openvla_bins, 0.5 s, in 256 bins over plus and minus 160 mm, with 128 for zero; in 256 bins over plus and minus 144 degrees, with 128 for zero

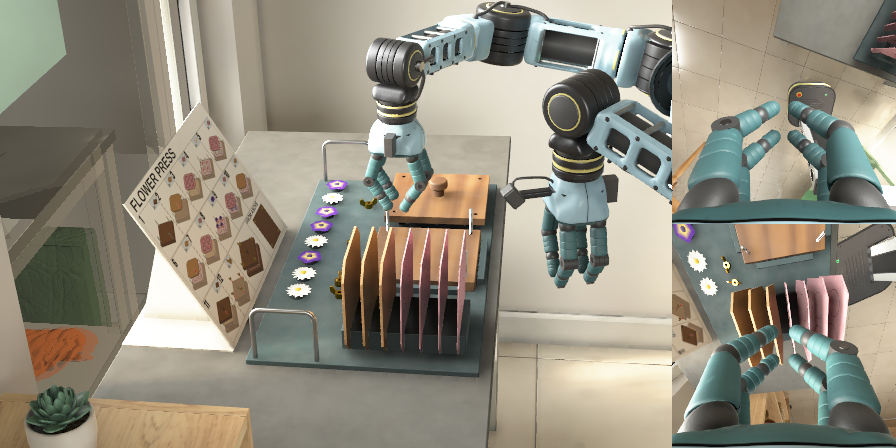R 98 -41 1737, 5 88 47, 95 10 -29, 11, tips 19 -14 131, 19 13 131, -19 13 131, -19 -13 131. L 291 57 1381, 5 88 47, -13 -46 88, 8, tips 19 12 131, 19 -12 131, -19 -12 131, -19 12 131. Base. Camera 1028, -5 -88 -47

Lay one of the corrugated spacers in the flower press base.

128 128 130 128 128 128 25 128 128 128 128 128 128 128 128 128 128 128 128 128 127 129 128 128 128 17 128 128 128 128 128 128 128 128 128 128 128 128 180 69 135
